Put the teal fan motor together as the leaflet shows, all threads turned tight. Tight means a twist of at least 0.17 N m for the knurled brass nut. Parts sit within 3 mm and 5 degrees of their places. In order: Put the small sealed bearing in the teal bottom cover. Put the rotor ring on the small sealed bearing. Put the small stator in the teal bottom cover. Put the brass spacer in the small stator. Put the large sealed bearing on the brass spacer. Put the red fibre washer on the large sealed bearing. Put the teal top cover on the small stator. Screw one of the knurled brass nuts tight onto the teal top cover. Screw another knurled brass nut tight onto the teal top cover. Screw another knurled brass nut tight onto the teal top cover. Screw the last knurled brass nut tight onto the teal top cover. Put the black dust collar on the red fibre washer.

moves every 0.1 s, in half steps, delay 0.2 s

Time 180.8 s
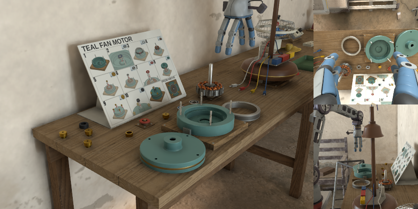C522 R562566524501600500433501426126t518426647i518574647m482574647r482426647e651482547

hold
B500502499
B500506497
B500512495
B500518492
B500524489
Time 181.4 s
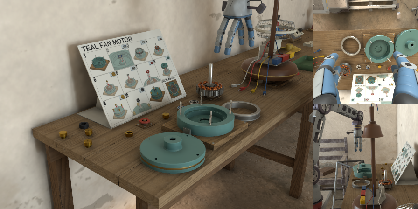C522 R561566524501600500433501426126t518426647i518574647m482574647r482426647e650482547

B499530486
B499536484
B499541481
B498546479
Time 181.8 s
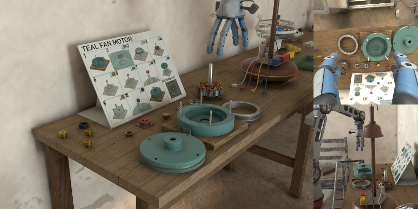C522 R555566522501600500430501429126t518426647i518574647m482574647r482426647e645482542

B497551477
B496555475
B494559473
B492563472
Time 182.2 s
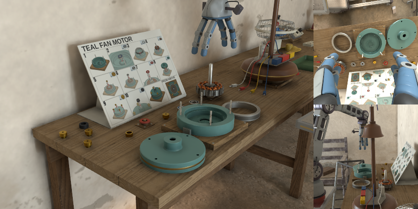C522 R543566519501600500426500433126t518426647i518574647m482574647r482426647e635482534

B491566471
B490569469
B488570468
B485572467
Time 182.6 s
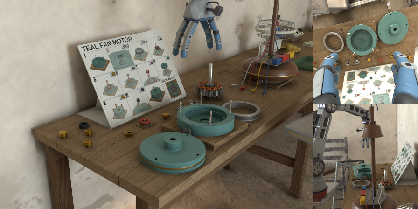C522 R529566514501600500420500440126t518426647i518574647m482574647r482426647e622482522

B483573467
B481573467
B480572467
B478571467
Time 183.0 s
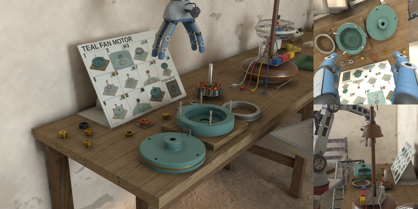C522 R512566507501600500414501449126t518426647i518574647m482574647r482426647e603482503

B476569467
B476567468
B475565469
B474562471
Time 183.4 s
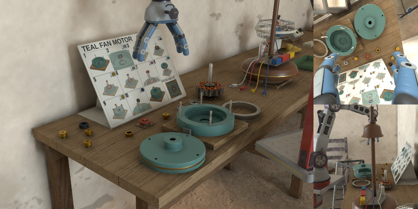C522 R499566500501600500410501457126t518426647i518574647m482574647r482426647e589482487

B474558472
B475553473
B476549475
B476545477
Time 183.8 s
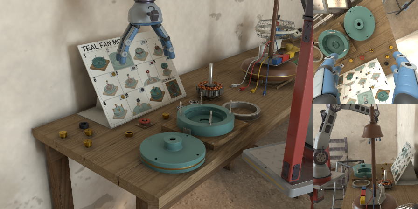C522 R490566494501600500407501464126t518426647i518574647m482574647r482426647e580482476

B478541479
B480536482
B482530484
B485525486
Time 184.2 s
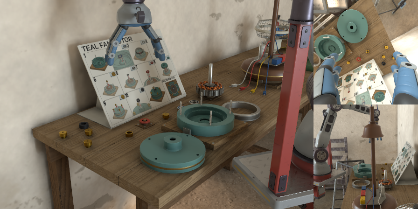C522 R482566488501600500404501471126t518426647i518574647m482574647r482426647e569482462

B488520489
B490515492
B493510495
hold
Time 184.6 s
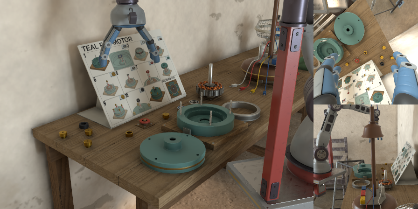C522 R479566485501600500403501474126t518426647i518574647m482574647r482426647e565482456

hold
hold
hold
hold
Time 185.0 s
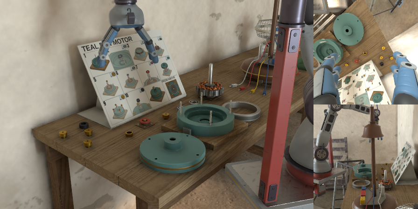C522 R478566485501600500403501475126t518426647i518574647m482574647r482426647e565482455

R507508513t500502500i500498500m500498500r500502500
R516520529500498500500t500506500i500494500m500494500r500506500
R531538554500496500500t500509500i500491500m500491500r500509500
R543554574500494500500t500510500i500490500m500490500r500510500
R551564589500492500500t500509500i500490500m500490500r500510500
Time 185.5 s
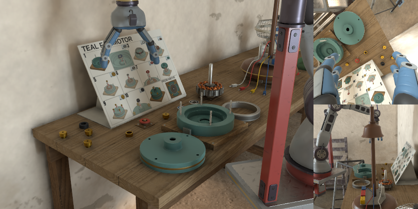C522 R480569489501600500403500474122t518431647i518569647m482569647r482431647e566482457

R554566592501488501500t500507500i500490500m500490500r500510500
R557568595501488501500t500506500i500489500m500489500r500511500
R557566595503488500500t500505500i500489500m500489500r500511500
R554568595501486499500t500506500i500489500m500489500r500511500
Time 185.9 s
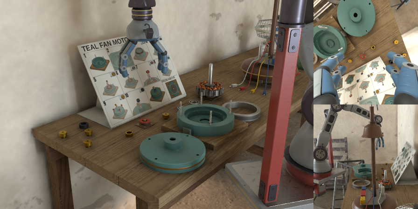C522 R491583507500600499406500467098t518442647i518556647m482556647r482444647e566484465

R554566595501486499500t500507500i500489500m500489500r500511500
R555568593501486499500t500508500i500489500m500489500r500511500
R555568593503486500500t500508500i500489500m500489500r500511500
R554570592501488501500t500509500i500490500m500490500r500510500
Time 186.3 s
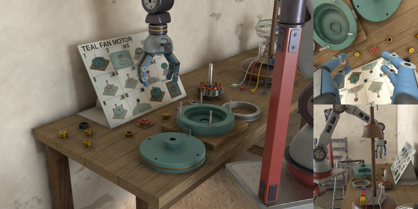C522 R501595525500600499409500459080t518449647i518545647m482545647r482455647e565487474

R554568592500490500500t500509500i500495500m500495500r500505500
R552568588501490499500t500509500i500496500m500496500r500504500
R546566579503492500500t500505500
R534552557t500505500
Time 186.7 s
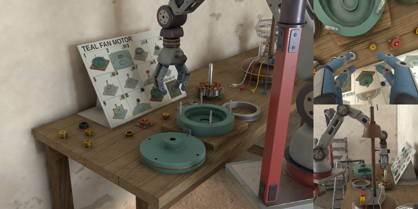C522 R513612548500600499413500450056t518461647i518533647m482533647r482467647e563495491

R519536535500498500500t500503499i500495499m500495499r500505499
R508516515t500508498i500488497m500488497r500512497
Rt500502500i500501500m500501500r500499500
hold
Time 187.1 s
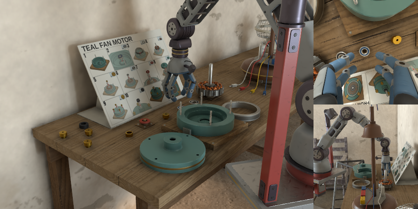C522 R519622559500600499415499447046t518467646i518529647m482529647r482471647e563500499

hold
R499508499
R497520500
R497534500
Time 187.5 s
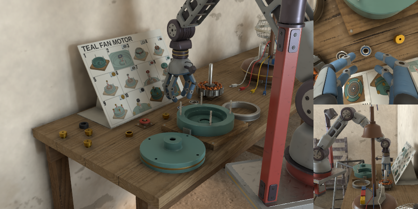C522 R520622559500600500415500447046t518469647i518531647m482531647r482469647e563500499

R496542499
R499538499
R500526500
R500512500
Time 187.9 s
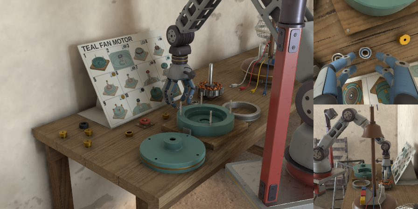C522 R519628559500600500415500447046t518468647i518531647m482531647r482469647e561503502

hold
hold
hold
Rt500504500i500496500m500496500r500504500
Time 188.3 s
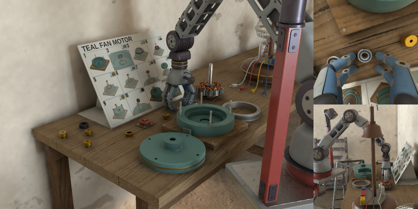C522 R519632559500600500415500447046t518468647i518531647m482531647r482468647e560505503

R501500501t500507500i500493500m500493500r500507500
Rt500510500i500490500m500490500r500511500
Rt500511500i500488500m500489500r500512500
Rt500511500i500488500m500488500r500512500
Rt500503498i500494498m500497498r500503498
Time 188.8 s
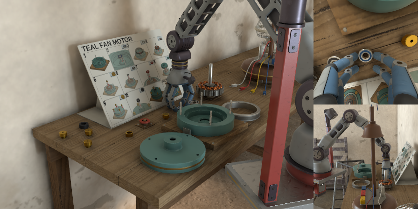C522 R519632559500600500415500447032t518476647i518524647m482524647r482476647e560505503

Rt500508496i500487495m500492496r500507496
Rt500513494i500479491m500487493r500512493
Rt500515495i500479492r500513495
Rt500516494i500478492m500490496r500510496
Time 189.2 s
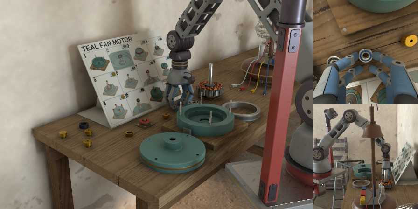C522 R519632559500600499415500447028t518478647i518523647m482511643r482488643e560505503

R500500500
Rm500495499r500504499
R500498500
R500482500
R501462499
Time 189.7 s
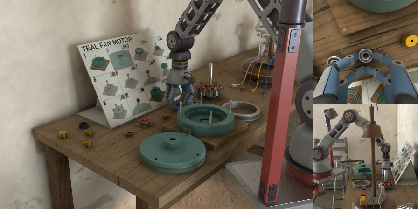C522 R519632559500600500415500447028t518478647i518522647m482506642r482493642e560505503

R503428491
R505400483500498500500
R513388463
R524396443500496500500
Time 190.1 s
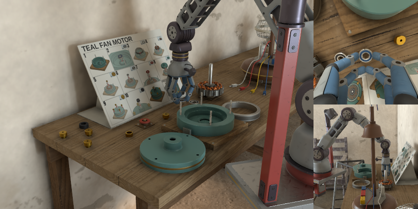C522 R520618557500600500415500447028t518478647i518522647m482506642r482493642e564498496

R533420416
R538448398500496500500
R543478387
R545500386499498499500
